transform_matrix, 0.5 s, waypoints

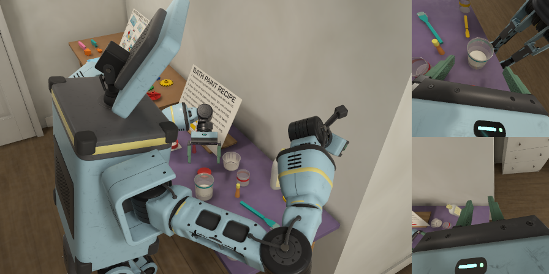R 559 -309 486, 80 17 -58, 21 -98 1, 35. L 394 167 127, -40 -68 -61, -86 51 1, 110. Base. Camera -165 -832 1127, 39 69 -61, 87 -49 0
right matrix: 0.562 0.207 0.801 0.559 0.125 -0.978 0.165 -0.309 0.818 0.007 -0.576 0.486; gripper: 0.035
left matrix: -0.305 -0.863 -0.403 0.394 -0.530 0.505 -0.681 0.167 0.791 0.005 -0.612 0.127; gripper: 0.110
base: 0.000 0.000 0.000

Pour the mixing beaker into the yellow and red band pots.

right matrix: 0.563 0.205 0.801 0.558 0.123 -0.979 0.164 -0.309 0.817 0.006 -0.576 0.486
left matrix: -0.310 -0.862 -0.400 0.384 -0.531 0.506 -0.680 0.146 0.789 0.002 -0.615 0.095
